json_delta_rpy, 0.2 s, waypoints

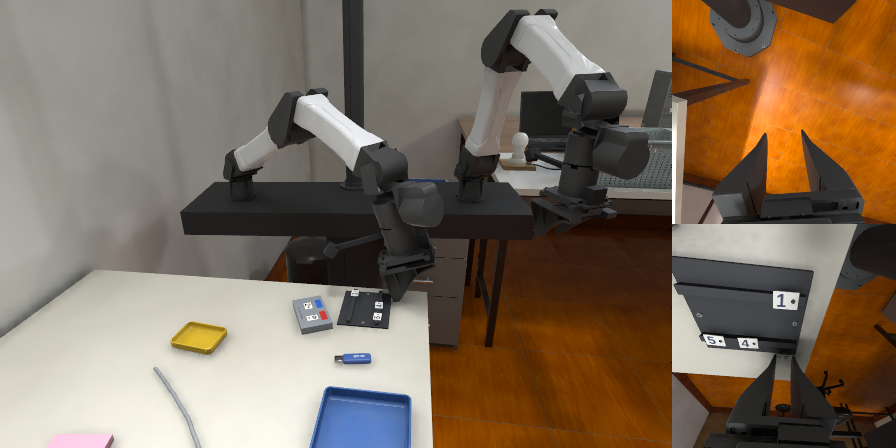R 408 103 793, 2 32 -95, -100 8 0, 20. L 329 396 898, 0 -1 -100, -36 93 -1, 45. Camera 1102 73 1250, -91 -10 -41, -10 99 -3

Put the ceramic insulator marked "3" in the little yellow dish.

{"right": {"position": {"x": 4.5, "y": 5.5, "z": 20.0}, "rotation": {"roll": 0.3, "pitch": -0.2, "yaw": 0.0}, "grip": 0.25}, "left": {"position": {"x": -0.6, "y": -0.7, "z": 0.7}, "rotation": {"roll": -0.2, "pitch": 0.1, "yaw": -0.1}}}
